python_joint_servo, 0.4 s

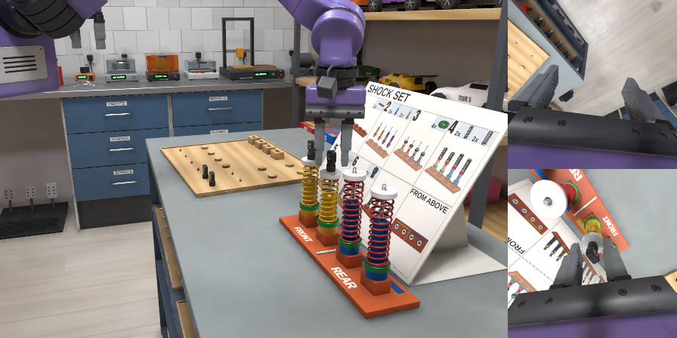R joints 138 36 -64 88 49 -57 -98, 238 -706 996, 0 0 -100, -38 92 0, 32. L joints 155 13 23 102 -4 -72 49, 490 166 1153, 0 0 -100, 0 100 0, 94. Torso joints 837. Base. Camera -474 -966 1220, 82 48 -31, 50 -86 0
right.servo_j([2.407, 0.628, -1.124, 1.532, 0.852, -0.995, -1.716])
right.gripper.move(0.032)
left.servo_j([2.704, 0.232, 0.401, 1.777, -0.071, -1.257, 0.847])
left.gripper.move(0.094)
torso.move(0.837)
base.move(0.000, 0.000, 0.000)

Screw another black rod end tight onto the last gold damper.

right.servo_j([2.485, 0.657, -1.106, 1.534, 0.722, -0.956, -2.101])
right.gripper.move(0.000)
left.servo_j([2.703, 0.232, 0.401, 1.775, -0.071, -1.257, 0.846])
